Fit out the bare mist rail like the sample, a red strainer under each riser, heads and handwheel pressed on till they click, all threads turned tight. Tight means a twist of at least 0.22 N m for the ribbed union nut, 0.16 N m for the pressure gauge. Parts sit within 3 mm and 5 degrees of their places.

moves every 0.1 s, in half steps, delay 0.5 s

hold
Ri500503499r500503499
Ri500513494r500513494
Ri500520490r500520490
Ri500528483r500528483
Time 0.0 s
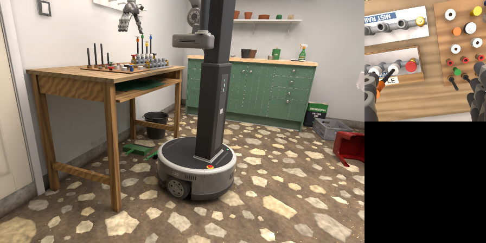C519 R409476672500600500447500415152t500408676i530590678m500590678r470590678e494365646

Ri500522485r500522485
Ri500512491r500512491
Ri500506495r500506495
hold
Rt500501500m500499500
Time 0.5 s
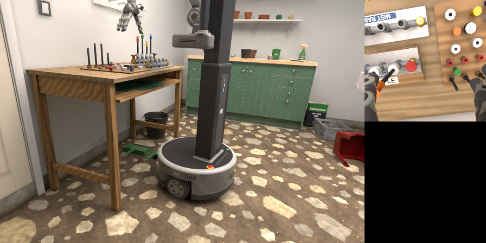C519 R409476672500600500447500415152t500408676i530610668m500590678r470610668e494365646

R500498500t500509500i500502498m500491500r500502498
R500496500t500512500m500488500
R500494500t500511499m500489499
Rt500509499m500490499
Rt500508500m500489500
Rt500507500m500488500
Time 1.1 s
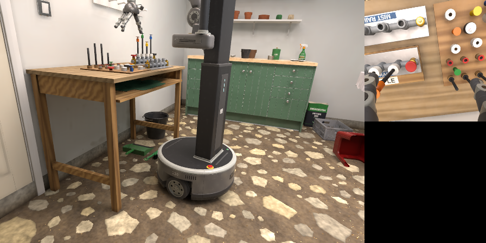C519 R409476672500600500447500415152t500408676i530623659m500589678r470623659e494365646

Rt500507500m500488500
Rt500507500m500488500
Rt500507500m500488500
Rt500508499m500488500
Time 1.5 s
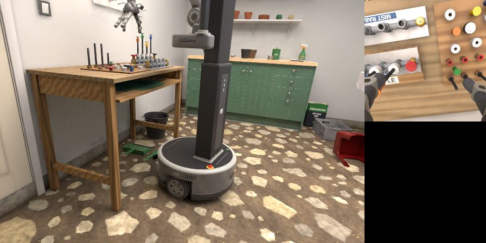C519 R408475672500600500447500415128t500422676i530622659m500574678r470622659e495365646

Rt500509500m500488500
Rt500509500m500488500 B495500500
Rt500510500m500488500 B482500500
Rt500510500m500495500 B468500500
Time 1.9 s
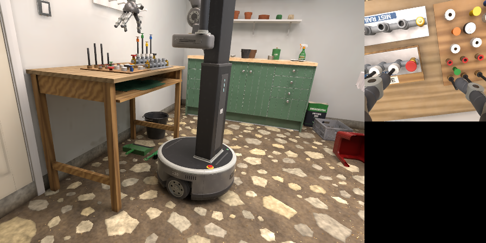C519 R408475672500600500447500415106t500430676i530622659m500559678r470622659e495365646

R507496496t500510500m500495500 B464500501
Rt500509500 B472500501
Rt500511500 B487500500
Rt500507500m500499500
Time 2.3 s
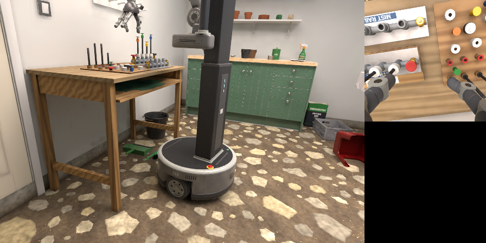C519 R409476672500600500447500415083t500439676i530622659m500545678r470622659e497365645

Rt500508499i500501499m500485497r500501499
Rt500503500i500502498m500499500r500502498
Rt500505499m500495499
Rt500503500i500504496m500507501r500504496
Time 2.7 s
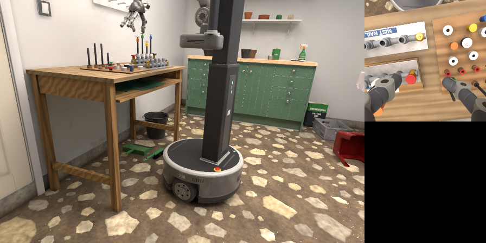C519 R422475663500600500447500415066t500450676i530622659m500539678r470622659e507365638

hold
hold
hold
hold
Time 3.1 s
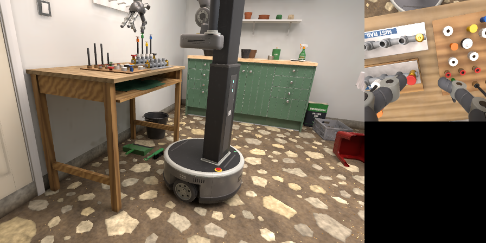C519 R421475664500600500447500415052t500457676i530621660m500532677r470621660e507365638

R495508483
R490522463500502500500
R482548440500510500500i500505496r500505496
R479570424499520501500
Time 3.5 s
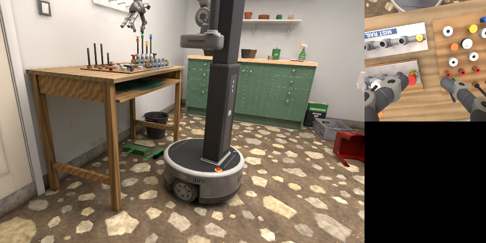C519 R421475664500600500447500415054t500460676i530622660m500537678r470622660e507365638

R478582420497528503500i500503497r500503497
R479584421497534503500
R480584420497536503500i500499501r500499501
R479584421498534504500
